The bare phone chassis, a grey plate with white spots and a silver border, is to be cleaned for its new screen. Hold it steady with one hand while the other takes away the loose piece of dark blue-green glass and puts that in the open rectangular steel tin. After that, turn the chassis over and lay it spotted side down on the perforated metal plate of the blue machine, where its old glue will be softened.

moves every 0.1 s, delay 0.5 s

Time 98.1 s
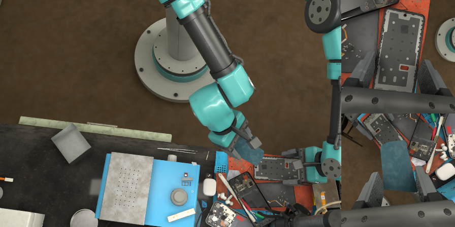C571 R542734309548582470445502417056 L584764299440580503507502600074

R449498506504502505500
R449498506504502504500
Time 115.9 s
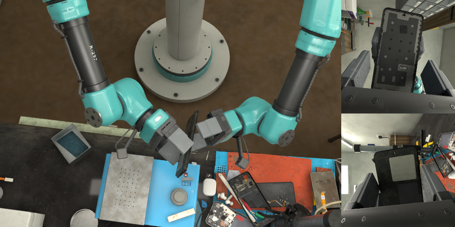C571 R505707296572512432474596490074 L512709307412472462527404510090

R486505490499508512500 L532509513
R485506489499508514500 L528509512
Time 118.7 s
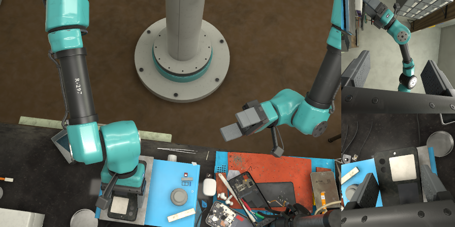C571 R468734273496585448401502512074 L536716316412472462526404510090

hold
R499503500
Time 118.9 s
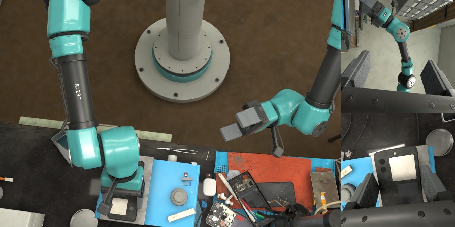C571 R468736273495587450401500511074 L536716316412472462526404510090

R499506500501500500500
R499509501501501499500
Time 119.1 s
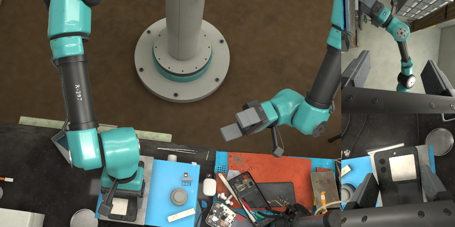C571 R468736273495587450401500511074 L536716316412472462526404510090

R499510501
R499510501
R500508501
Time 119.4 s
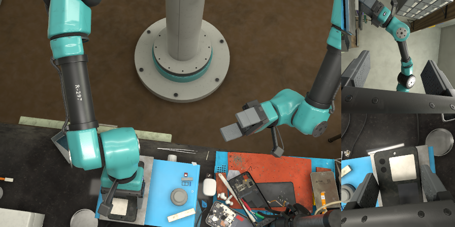C571 R468736273495587450401500511074 L536716316412472462526404510090

R499505501
R499503500501500500516
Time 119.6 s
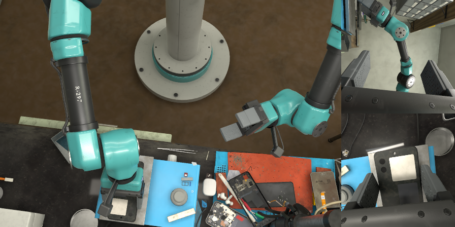C571 R467738273495587451401501511074 L536716316412472462526404510090

hold
hold
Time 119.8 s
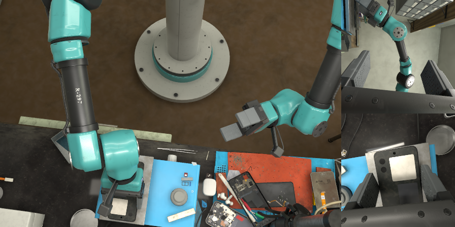C571 R467741273495587451401501511074 L536716316412472462526404510090

R499503500 L500500500
hold
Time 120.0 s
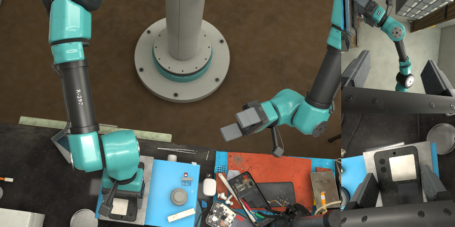C571 R467742273495587451401501511074 L536716316412472462526404510090

hold
R500500500
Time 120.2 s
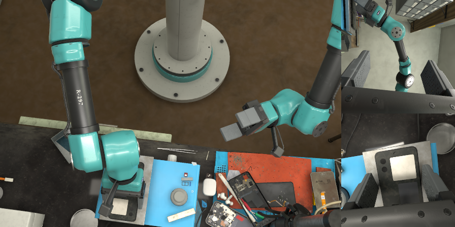C571 R467742273495587452401501511087 L536716316412472462526404510090

R500496501
R500486504
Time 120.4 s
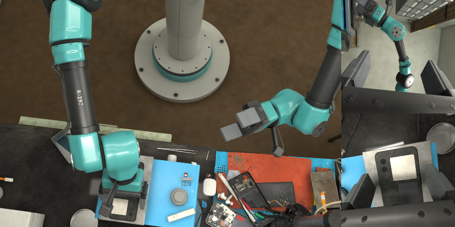C571 R467742273495587452401500512090 L536716316412472462526404510090

R501475508
R502466513
R503463517
R502461518
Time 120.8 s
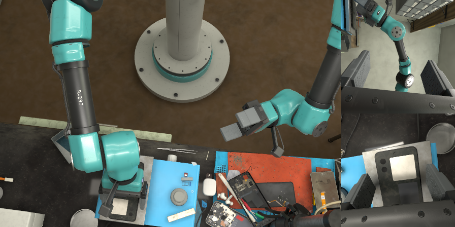C571 R467742273495588452401500512090 L536716316412472462526404510090

R502465517
R502474513
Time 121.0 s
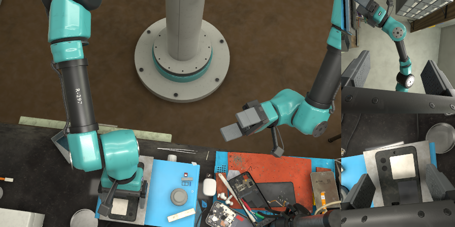C571 R467738274495587452401501512090 L536716316412472462526404510090

R501483508
R500493504
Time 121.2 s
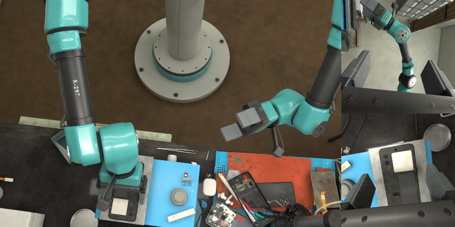C571 R468730278495587452401501511090 L536716316412472462526404510090

R500497501
hold
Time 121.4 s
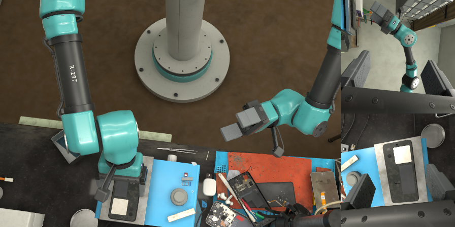C571 R468722281495587451401501511090 L536716316412472462527404510090

hold
hold
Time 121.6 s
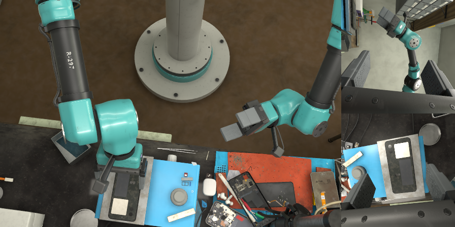C571 R468717284495587452401501511090 L536716316412472462526404510090

hold
hold
